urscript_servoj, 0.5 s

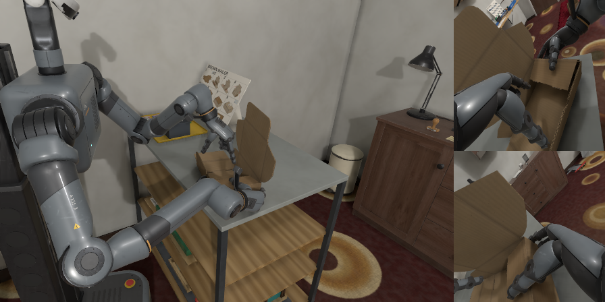R joints 11 43 -26 110 59 -36 80, 595 -102 876, 9 95 -29, 91 -20 -37, 69, tips 23 -15 121, 28 97 126, 6 44 68, -13 41 61. L joints 31 18 -33 118 23 -101 23, 524 36 938, -7 9 -99, -87 47 10, 71, tips 17 13 122, 29 -105 124, 6 -44 75, -13 -40 67. Torso joints 620. Base. Camera 306 -894 1447, 23 86 -46, 97 -23 5
servoj([0.1958, 0.7431, -0.4528, 1.9169, 1.0363, -0.6245, 1.4018]) # right
rq_move(72) # right
set_thumb([0.023, -0.015, 0.121]) # right
set_index([0.028, 0.097, 0.126]) # right
set_middle([0.006, 0.044, 0.068]) # right
set_ring([-0.013, 0.041, 0.061]) # right
servoj([0.5426, 0.3194, -0.5699, 2.0660, 0.4091, -1.7560, 0.4083]) # left
rq_move(66) # left
set_thumb([0.017, 0.013, 0.122]) # left
set_index([0.029, -0.105, 0.124]) # left
set_middle([0.006, -0.044, 0.075]) # left
set_ring([-0.013, -0.040, 0.067]) # left
set_torso([0.620])
set_base([0.000, 0.000, 0.0000])

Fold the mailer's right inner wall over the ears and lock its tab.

servoj([0.1893, 0.7396, -0.4602, 1.9061, 1.0423, -0.6096, 1.3801]) # right
rq_move(123) # right
set_thumb([0.017, 0.000, 0.125]) # right
set_index([0.027, 0.087, 0.127]) # right
set_middle([0.006, 0.044, 0.067]) # right
set_ring([-0.013, 0.042, 0.059]) # right
servoj([0.5586, 0.3445, -0.4891, 1.9619, 0.6654, -1.5323, 0.0446]) # left
rq_move(67) # left
set_thumb([0.017, 0.012, 0.122]) # left
set_base([0.000, 0.000, -0.0005])
